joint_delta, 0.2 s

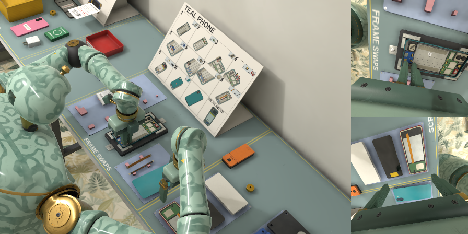R joints 139 65 -95 120 -114 126 -78, 468 -294 101, 0 1 -100, -100 1 0, 110. L joints 116 10 -82 103 -125 121 -38, 470 -18 35, 0 0 -100, 100 -1 0, 9. Torso joints 117. Base. Camera -48 -757 1145, 48 48 -74, 78 -62 10

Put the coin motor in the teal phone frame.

L496500497500498497501504 B500500500
